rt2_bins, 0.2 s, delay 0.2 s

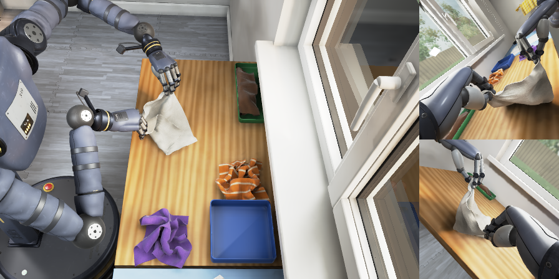R 398 94 857, 25 19 -95, 89 34 30, 0, tips 13 46 123, 21 51 126, 2 48 126, -13 47 122, -28 49 110. L 484 242 884, 29 -48 -83, -43 71 -56, 0, tips 12 -47 121, 22 -51 125, 5 -55 126, -12 -44 120, -28 -49 110. Base. Camera 577 -668 1846, 4 59 -80, 100 0 5

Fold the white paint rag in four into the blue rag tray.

0 141 111 146 128 124 127 255 128 128 128 128 128 128 128 128 128 128 128 128 128 128 128 130 120 142 125 127 136 255 128 128 128 128 128 128 128 128 128 128 128 128 128 128 128 128 128 128
